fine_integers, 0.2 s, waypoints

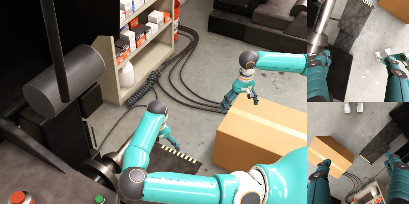R 505 46 941, 0 0 -100, 0 100 0, 126, tips 0 -75 146, 12 74 147, -12 74 147. L 423 413 874, 10 -4 -99, -34 -94 1, 126, tips 0 75 145, 12 -74 147, -12 -74 147. Camera -408 598 1925, 71 -14 -69, -23 -97 -3
50497,4587,94104,7,31396,-2,12610,0,-7487,14559,1151,7361,14675,-1151,7361,14675,42281,41293,87407,30678,-5351,1612,12610,0,7514,14544,1151,-7408,14653,-1152,-7407,14654

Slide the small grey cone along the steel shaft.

50504,4598,94088,3,31400,-1,12610,0,-7487,14560,1152,7361,14675,-1152,7361,14675,43711,42114,85885,30861,-6255,1959,12610,0,7514,14544,1151,-7408,14653,-1151,-7407,14654
